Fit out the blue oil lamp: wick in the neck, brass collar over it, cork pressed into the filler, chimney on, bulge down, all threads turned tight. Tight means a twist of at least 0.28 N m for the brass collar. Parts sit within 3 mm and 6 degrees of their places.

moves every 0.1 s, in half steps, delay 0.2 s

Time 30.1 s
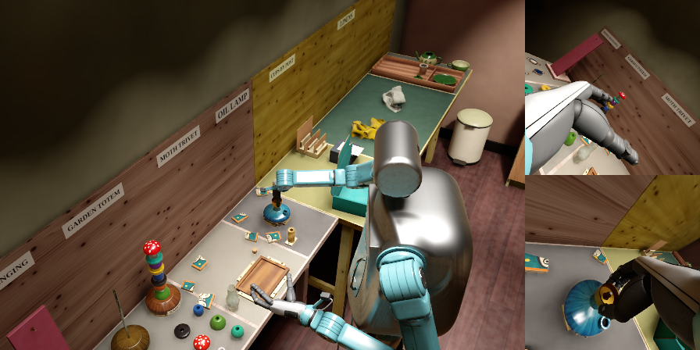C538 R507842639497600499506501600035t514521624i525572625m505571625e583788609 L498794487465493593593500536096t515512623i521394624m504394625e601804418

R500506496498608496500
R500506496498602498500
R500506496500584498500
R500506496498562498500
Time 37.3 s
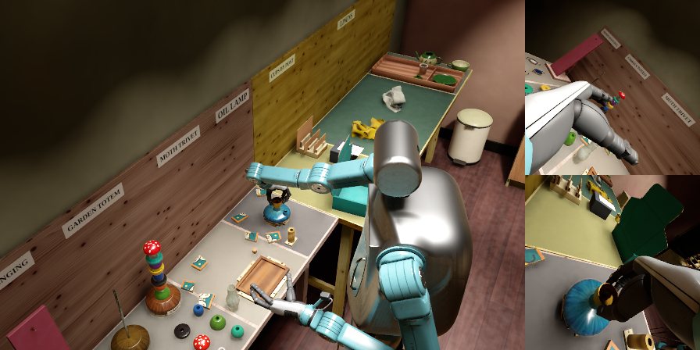C538 R507842638498600502592501538039t515518625i524574626m505572626e547778594 L498794488465493593593500535096t515512623i521394624m504394625e601804418

R502500502500458500500t500492499i499510499m501511499e552542516
R502500502500432500500t500494499
R502502502500412500500t500498500i500503500m501505500
R502502502500402500500i500498500m501500500
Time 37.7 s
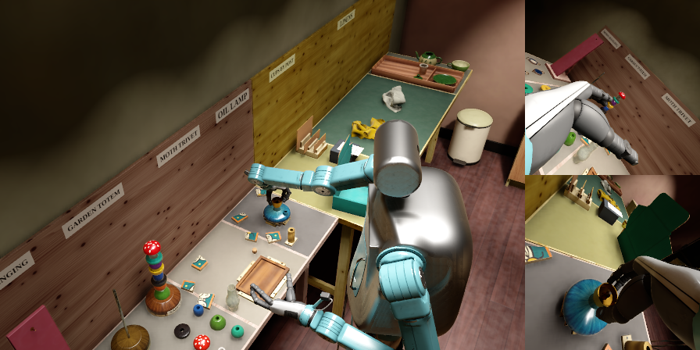C538 R507842638498600501585501552049t515514624i524579625m505577625e552782595 L498794487465493593593500535096t515512623i521394624m504394625e601804418

R500500502498402500500
R500498500498402500500e596496553
R500498502500402500500m500499500
R500500502500400502500
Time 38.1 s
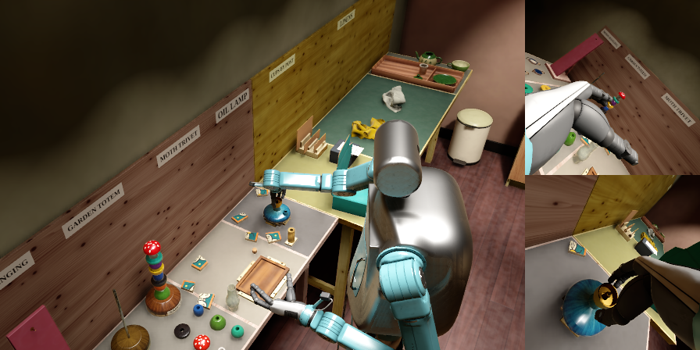C538 R508842639498600500534501594055t515512624i524582625m506582625e572790603 L498794488465493593594500535096t515512623i521394624m504394625e600804417

R498500502498402502500
R496500502498402500500
R496498504498404500500e548436550
R498498504498420502500
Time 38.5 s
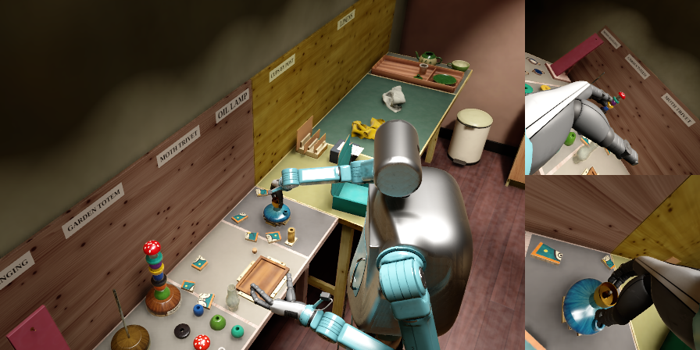C538 R508842639499600499464501593055t515512624i524582625m506582625e590784614 L498794488465493593594500535096t515512623i521394624m504394625e600804417

R498498506498440502500
R498500504500468502500
R498496504500490502500
hold
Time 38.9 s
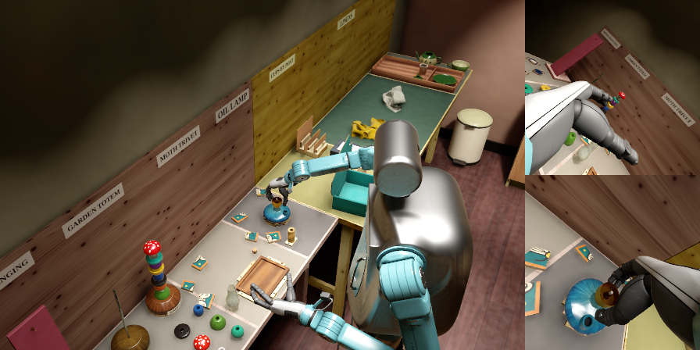C538 R507842639501600498418502557055t515512624i524582625m506581625e598774622 L498794488465493593594500535096t515512623i521394624m504394625e600804417

hold
R498500502500500500500
hold
R500500500
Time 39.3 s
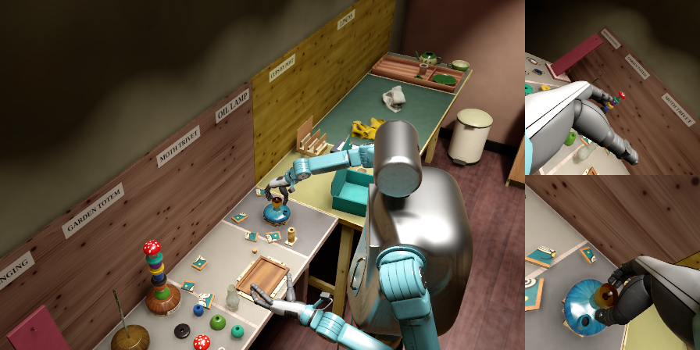C538 R507842639500600498416501554055t515512624i524582625m506581625e598772623 L498794488465493593593500535096t515512623i521394624m504394625e601804417

Rt500505500i500495500m500495500
R500502500
Rt500505500i500495500m500495500
R500502500t500504500i500495500m500495500
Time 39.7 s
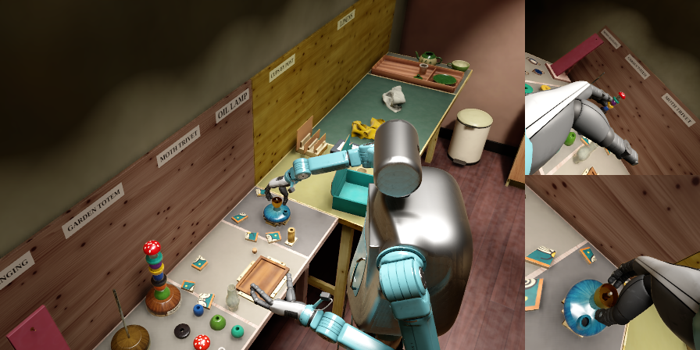C538 R507842639500600498415501553053t515512624i524581625m506581625e598772623 L498794488465493593593500535096t515512623i521394624m504394625e601804417

Rt500504500m500495500
Ri500496500m500495500
Rt500499500i500501500m500498500
Rt501515498i499493499m500493498
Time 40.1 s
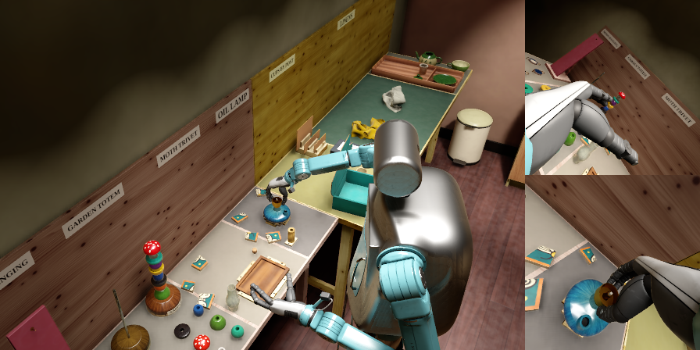C538 R507842639500600498415501553041t515518624i524574625m506574625e598773623 L498794488465493593593500535096t515512623i521394624m504394625e601804417

Rt503531491i498486497m500486495
Rt504542484i498479494m499480492
R500502500500512500500
R500502500500532500500t504541484i498477494m499478492
R500504500500558500500
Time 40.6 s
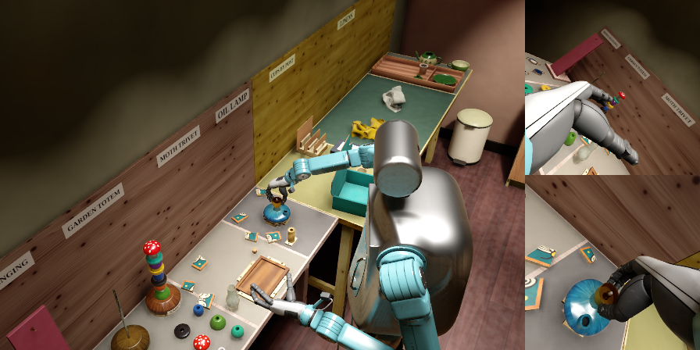C538 R507842639500600498416501554036t516522624i524573625m506572625e598773623 L498794488465493593593500535096t515512623i521394624m504394625e601804417

R500504498500582500500
R500506498500596500500t505541483m500479492e450558454
R500508498500600500500
R500508498500600498500
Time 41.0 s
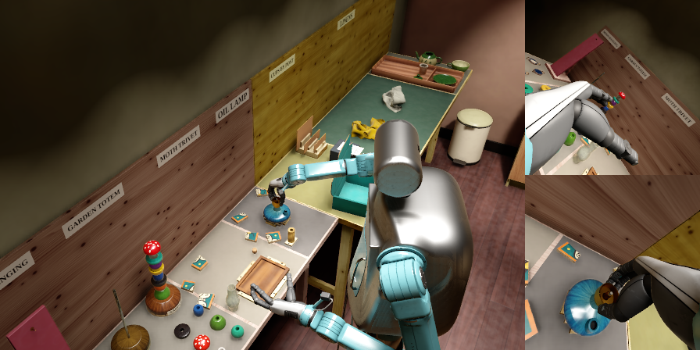C538 R507842639499600498449501586035t515521624i525572625m505571625e595780618 L498794488465493593593500536096t515512623i521394624m504394625e601804417

R500508496500600498500
R500506496500600498500
R500506496500600498500
R498508496500600498500
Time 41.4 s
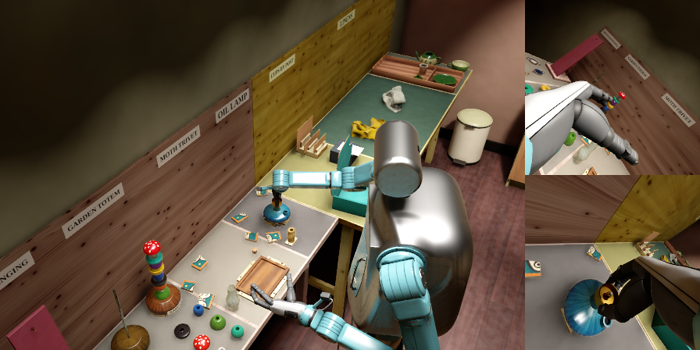C538 R507842639497600499518501598035t514521624i525572625m506571625e579789607 L498794487465493593593500536096t515512623i521394624m504394625e601804418

R498508496500602500500
R498506496500592500500
R498506496500572500500
R498506496498546500500
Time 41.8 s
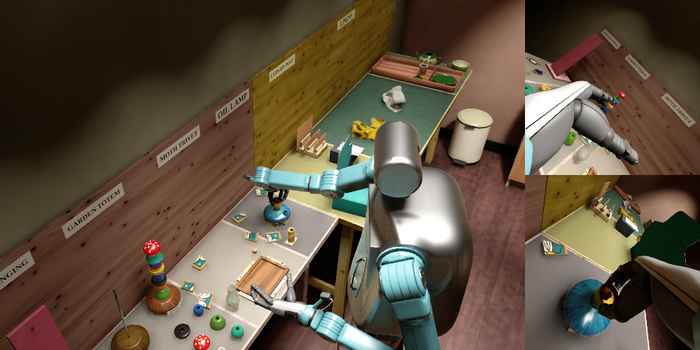C538 R507843639497600501579501562035t514521624i525572625m506571625e558787597 L498794487464493593593500536096t515512623i521394624m504394625e601804418

R498506496498522500500
hold
hold
hold
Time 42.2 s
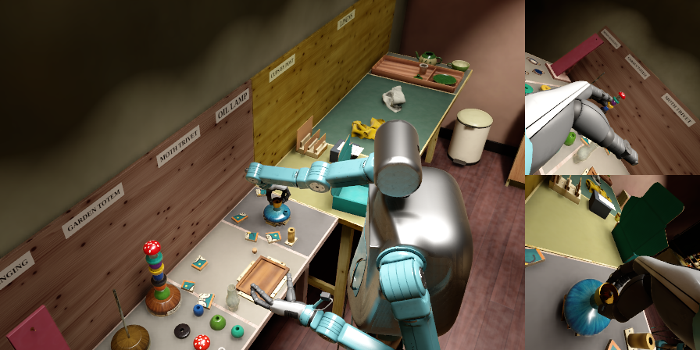C538 R507843639498600502593501537035t515521624i525572625m506571625e545776594 L498794488465493593593500536096t515512623i521394624m504394625e601804418

R498502498t503522494i498488497m500489496
R498498496t500499500i500499500m500499500
R498496498i500501500m500501500
R500498498t500499500i500501500m500501500
R500500500500498500500t500499500i500502500m500502500
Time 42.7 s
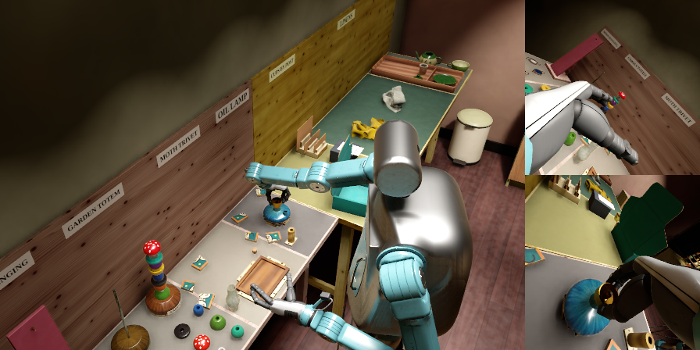C538 R507842638498600502593501537038t515519624i525573625m506572625e545776594 L498794488465493593593500535096t515512623i521394624m504394625e601804418

R500500500500494500500t500498500i500502500m500502500
R500500500500478500500t500492500i499508500m500508500
R500500502500458500500i498510500m500509500
R502500502500432500500t500495500i498507500m500506500e579556523
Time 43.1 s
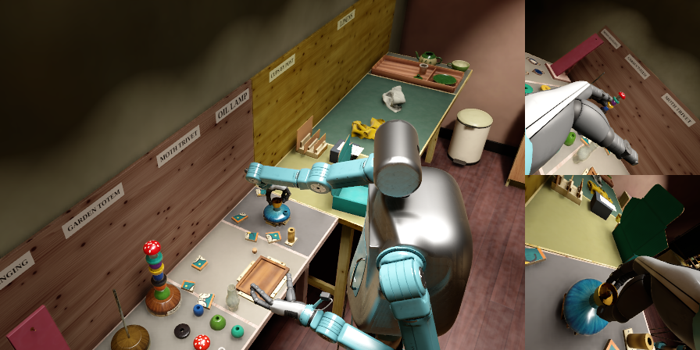C538 R507842638498600501591501540043t515517624i525576626m506575626e546777594 L498794488465493593593500535096t515512623i521394624m504394625e601804418

R502500500500414500500t500499500i499501500m500501500
R504502500500404500500i500498500
R500500502498402500500i500497500
R500500502498402500500e598500553
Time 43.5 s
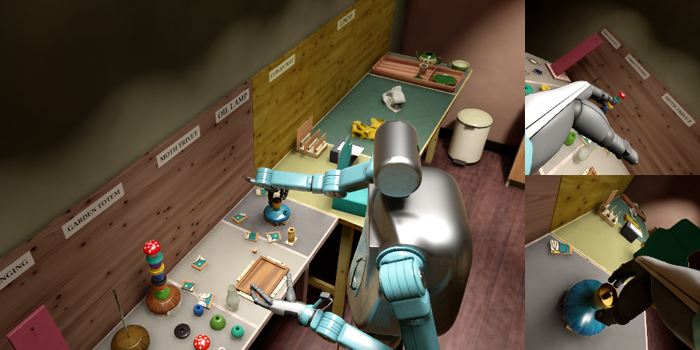C538 R507842639498600501560501580056t515511624i524584626m506582626e561788598 L498794488465493593594500535096t515512623i521394624m504394625e600804417

R500500502500402502500
R500500502500402502500
R498498502498402500500
R498498504498402500500
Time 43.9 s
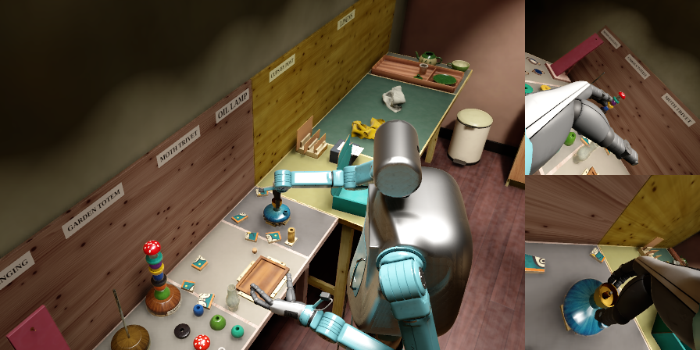C538 R508842639499600499492501600055t515512624i524581626m506582626e581789608 L498794488465493593594500535096t515512623i521394624m504394625e600804417

R496498504498402502500e554436552
R496498504498402502500
R498498504498406502500
R496498504498422502500
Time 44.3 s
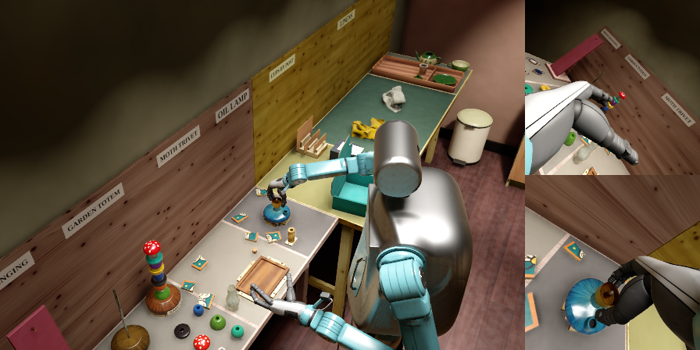C538 R507842639501600498428502570054t515512624i524581626m506582626e595779619 L498794488465493593594500535096t515512623i521394624m504394625e601804417

R494496508500442504500
R496496506500468502500
R500498504500488502500
hold
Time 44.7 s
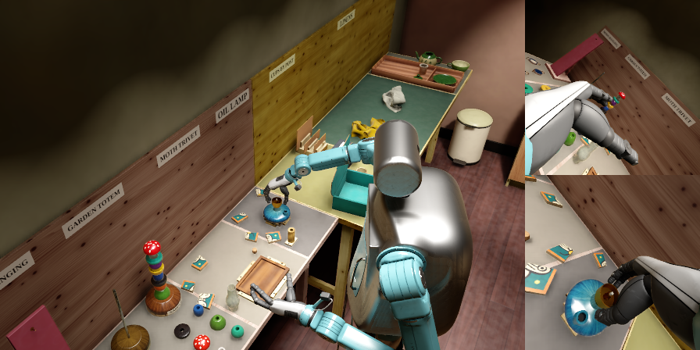C538 R507842639501600498403501526054t515512624i524581626m506582626e597769625 L498794488465493593593500535096t515512623i521394624m504394625e601804417

R500500502
hold
hold
R500502500t500503500i500497500m500497500
Rt500505500i500495500m500495500
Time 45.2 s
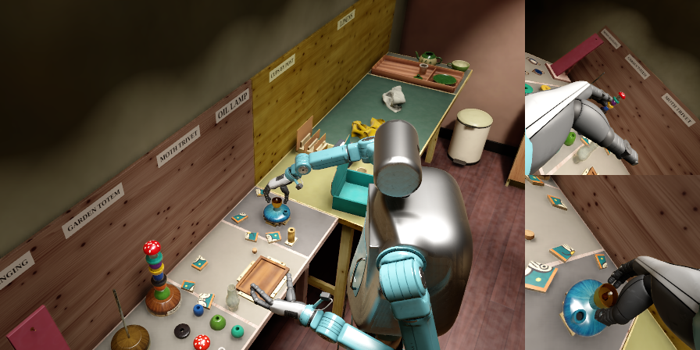C538 R507842639500600498403501523054t515512624i524581626m506582626e597768625 L498794488465493593593500535096t515512623i521394624m504394625e601804418

R500502500m500495500
Rt500504500i500495500m500494500
Rt500504500i500494500m500494500
Rt500504500i500494500m500494500
Rt500504500i500497500m500494500
